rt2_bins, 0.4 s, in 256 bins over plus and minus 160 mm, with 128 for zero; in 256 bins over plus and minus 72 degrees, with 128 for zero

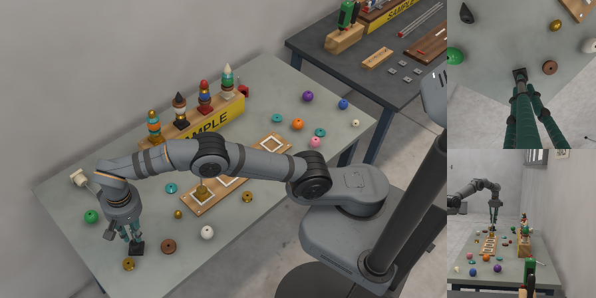R 551 423 930, 0 -1 -100, -41 -91 1, 24. Base. Camera -16 763 2027, 38 -53 -76, -82 -58 0

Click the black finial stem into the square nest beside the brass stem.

0 128 127 114 128 128 128 207 128 128 128
